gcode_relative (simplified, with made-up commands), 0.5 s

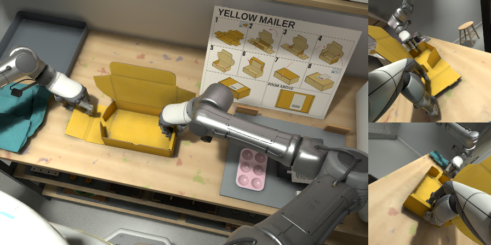R 506 -91 42, 0 0 -100, 0 100 0, 3, tips 16 37 135, 26 57 135, 6 57 134, -11 47 60. L 528 224 20, -7 -13 -99, 9 99 -13, 28, tips 15 -20 122, 17 -81 123, 6 -47 80, -11 -43 72. Base. Camera 101 -188 969, 43 7 -90, 20 -98 2

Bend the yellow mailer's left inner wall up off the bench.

T1 G91 G1 X0.0 Y0.0 Z0.0 A0.0 B0.0 C0.0 S0.0
T1 M100 (middle) -0.3 -1.0 -0.9
T2 G91 G1 X-0.8 Y-4.9 Z12.6 A0.0 B0.0 C0.0 S12.1
